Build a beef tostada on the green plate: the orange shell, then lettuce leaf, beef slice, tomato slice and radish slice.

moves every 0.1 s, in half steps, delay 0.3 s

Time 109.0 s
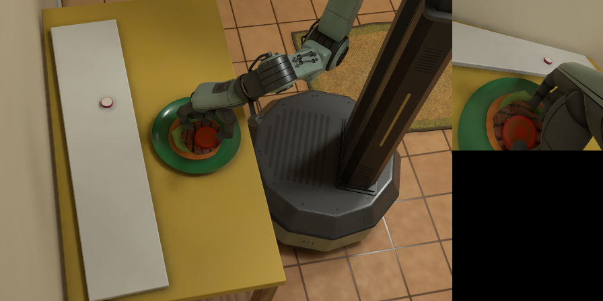C561 R512847454490598483405496531037t520518638i520595639m508552590r487548580e588841517

R497508502502500506500
R492502503
R488500504
R488498504
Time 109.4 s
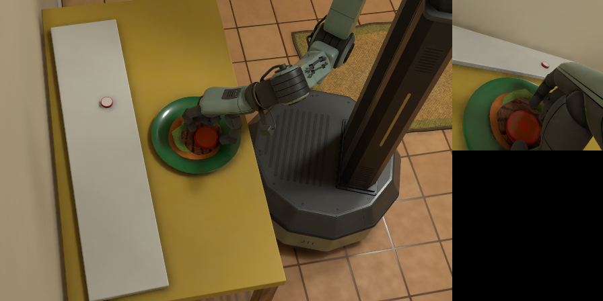C561 R514849453480597486406485531037t520518638i520595639m508552590r487548580e592842520

R488498504
R488496504
R492494503
R498492501
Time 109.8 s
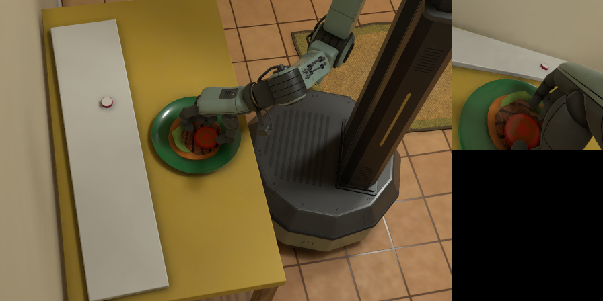C561 R512849454479597487406484530037t520518638i520595639m508552590r487548580e592842520

R503486500
R504480499
R502486499
hold
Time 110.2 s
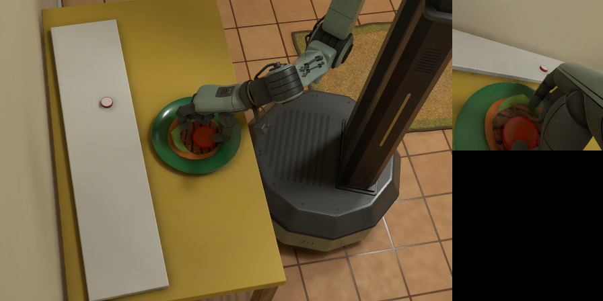C561 R510848455479597487406484531037t520518638i520595639m508552590r487548580e591842520

R500500500
hold
R498498501t500501497i500498497
R489496505t502505492i502495492
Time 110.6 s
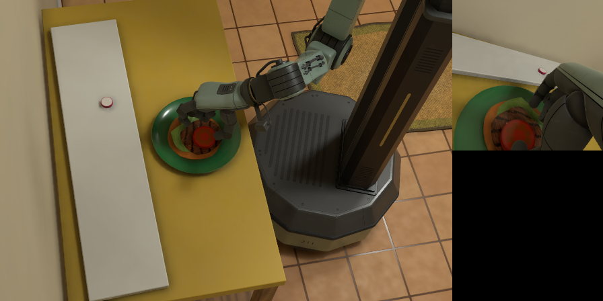C561 R510845454479597487406484531037t520518638i520595639m508552590r487548580e590842519

R478492510498502501500t502505492i502495492
R463488516497508500500t502504494i501496495
R447484522496514498500t501503498i501496499
R432482528494522499500t500503499
R421484531493530500500i500497500
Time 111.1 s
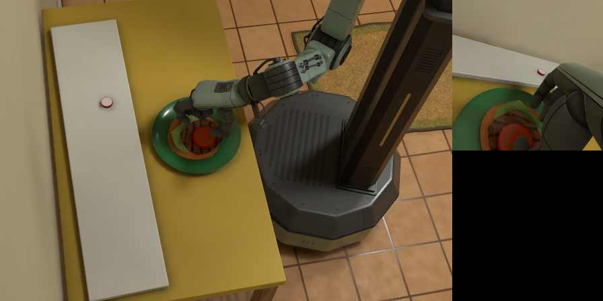C561 R508844456479597486406484531030t521522631i522590632m508552590r487548580e590841518

R421488533492532499500t500502500
R425490533492532499500
R433494530494532499500
R441496524494528499500
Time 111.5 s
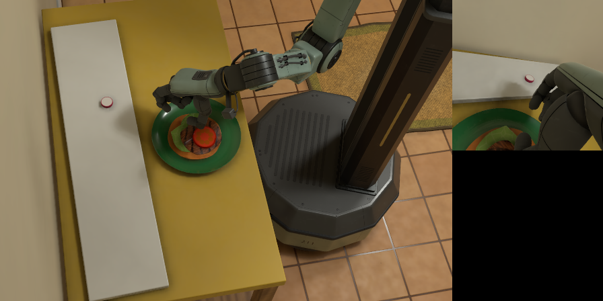C561 R494841461478596486413487547025t522525629i523586631m508552590r487548580e581839513

R452498519496522501500
R458500517496520501500t500501500
R449500521494522499500
R436504527494524499500
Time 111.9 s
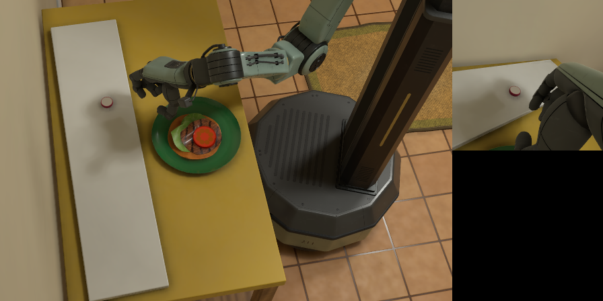C561 R478839468476596485425492566024t522526629i522586631m508552590r487548580e571834508

R430508529494524499500
R435512526496520501500
R453514520497512502500
R472514512498504501500
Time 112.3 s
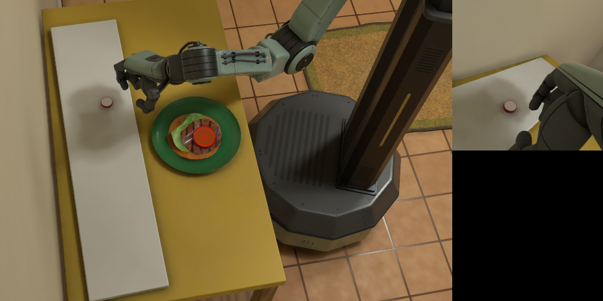C561 R466840472474596486438495578023t522527629i522585631m508552590r487548580e562830506

R487508506
hold
hold
hold
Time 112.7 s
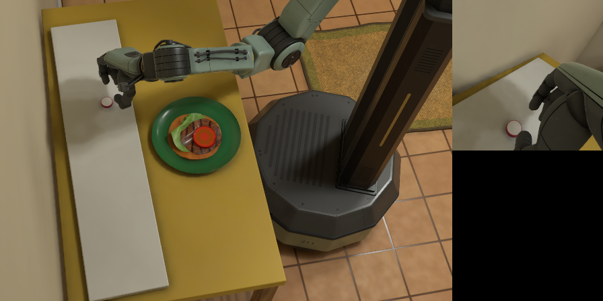C561 R455843477473595486446497584023t522527629i522585631m508552590r487548580e555827506

R496516498
R491532494
R488542494
R489544495
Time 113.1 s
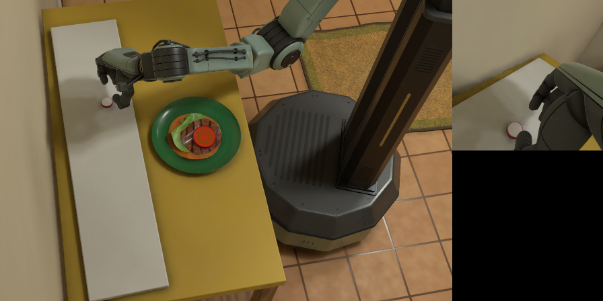C561 R455843477473595486446497584023t522527629i522585631m508552590r487548580e555827506

R494536499500502500500
R497522500
hold
hold
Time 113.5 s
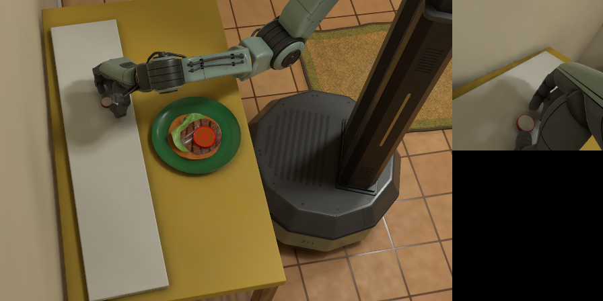C561 R453853476473595486446497584023t522527629i522585631m508552590r487548580e556827506

R500502500t500501500i500498500
Rt500505500i501494500
Rt500508500i501491500
Rt500511500i501490500
Ri501494499
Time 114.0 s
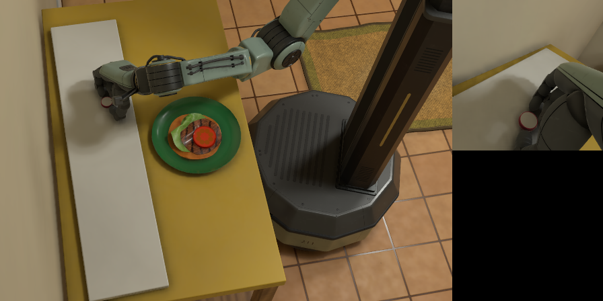C561 R452854476473595486446497584021t522528628i522584631m508552590r487548580e556827506

Rt500506500i501494499
Rt500496500i500498499
Rt500496499i500496499m500500498r500501498
Rt500497499i500495499m500500497r500500497
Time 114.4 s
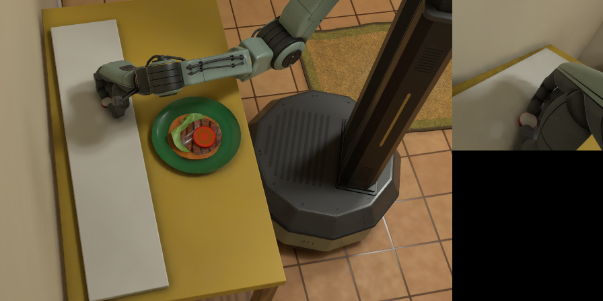C561 R452854476473595486446497584009t522537629i523576631m508552590r487548580e556827506

R500502500i501496499m500500496r500500496
Rm500500497r500500497
R500500500t500501500i500497499m500500497r500501498
R500498500
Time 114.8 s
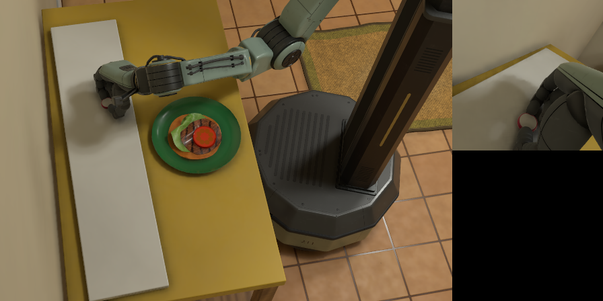C561 R452854476473595486446497584011t522533628i524573631m508552587r487548577e556827506

R500496500r500501499
R500494500t500501500
R500492500
R500488500t500502499
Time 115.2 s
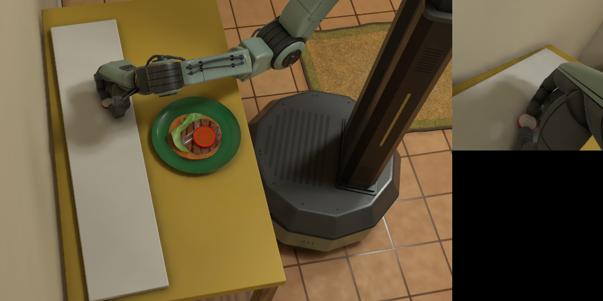C561 R452854476473595486447497584010t522533629i524573631m508552584r487549575e556827506

R500486500
R500482500i500497499
R500478500
R500476500
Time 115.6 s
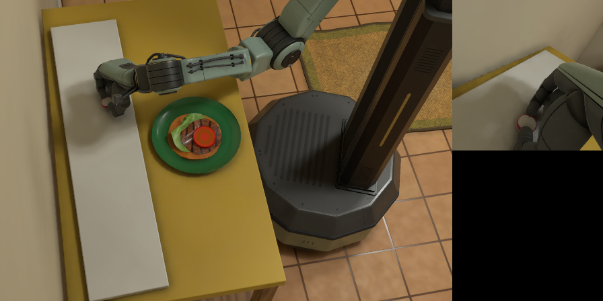C561 R452852476473595486446497584009t522534629i524572631m508552584r487550574e555827506

R500476500
R500478500
hold
R500496500
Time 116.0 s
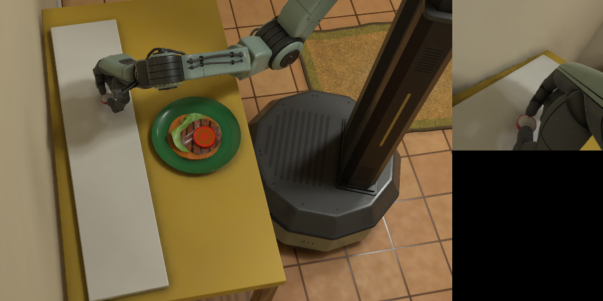C561 R452847476473595486446497584009t522534628i524572631m508552584r487550574e554826505

hold
hold
R514496495
R531490488500498500500
R551486482501494502500t500501500
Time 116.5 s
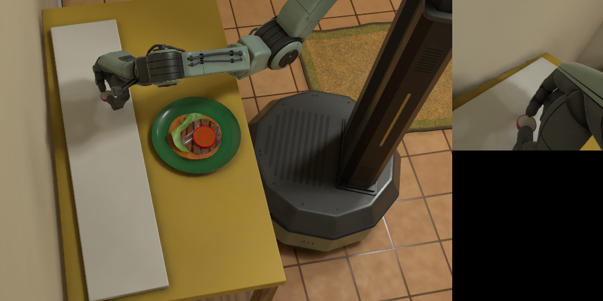C561 R452845476473595486446497584009t522534628i524572631m508552584r487550574e554825505

R566482476501488502500
R583484472500484500500
R590486469499480498500
R590490469499478498500m500500501
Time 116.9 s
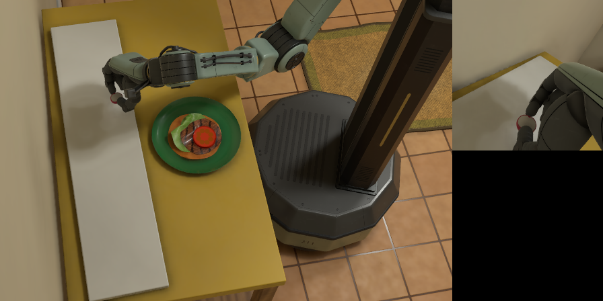C561 R461843473473595486444496583009t522534629i524572631m508552584r487550574e557827505

R584494470500478500500r500499501
R568498475500482500500
R552500481499486498500
R545500483499486498500
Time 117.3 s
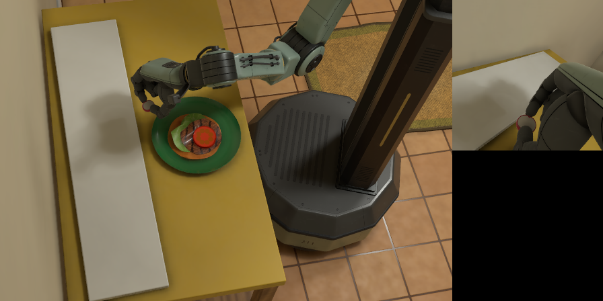C561 R480840466475595481432497573008t522534629i524571630m508552584r487550574e569833507

R546502482499488498500
R558506479500486500500
R570514475500482500500
R570524475500484500500
